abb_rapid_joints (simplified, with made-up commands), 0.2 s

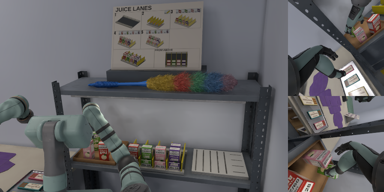R joints 93 12 -16 86 84 -130 20, 612 33 116, 44 -19 -88, 32 95 -5, 64, tips 13 1 105, 18 77 105, 4 77 105. L joints 122 85 -60 116 130 -110 90, 492 209 187, 0 0 -100, -99 13 0, 48, tips 12 -9 104, 17 -70 105, 4 -70 105. Torso joints 123. Base. Camera -478 -273 648, 96 1 -29, -1 -100 -4
T_ROB_R: MoveAbsJ [93.4,12.1,-15.6,85.8,84.4,-129.9,19.8], v10, fine, tool0;
T_ROB_R: g_MoveTo 63.5;
T_ROB_R: Set_thumb [12.6,1.3,104.7];
T_ROB_R: Set_index [17.5,77.4,105.4];
T_ROB_R: Set_middle [3.6,77.4,105.3];
T_ROB_L: MoveAbsJ [121.5,85.4,-59.9,116.1,130.4,-109.6,89.7], v10, fine, tool0;
T_ROB_L: g_MoveTo 47.7;
T_ROB_L: Set_thumb [12.2,-9.4,104.4];
T_ROB_L: Set_index [17.5,-69.7,105.4];
T_ROB_L: Set_middle [3.7,-69.7,105.3];
Set_torso [123.5];
Set_base [0.0,0.0,0.0];

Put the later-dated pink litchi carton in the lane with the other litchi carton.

T_ROB_R: MoveAbsJ [93.5,12.1,-15.6,85.6,84.5,-130.0,19.9], v10, fine, tool0;
T_ROB_R: g_MoveTo 63.6;
T_ROB_R: Set_thumb [12.7,1.1,104.6];
T_ROB_R: Set_index [17.5,77.6,105.4];
T_ROB_R: Set_middle [3.6,77.8,105.3];
T_ROB_L: g_MoveTo 47.8;
T_ROB_L: Set_thumb [12.3,-9.2,104.4];
T_ROB_L: Set_index [17.4,-69.8,105.4];
Set_base [0.1,0.0,0.0];
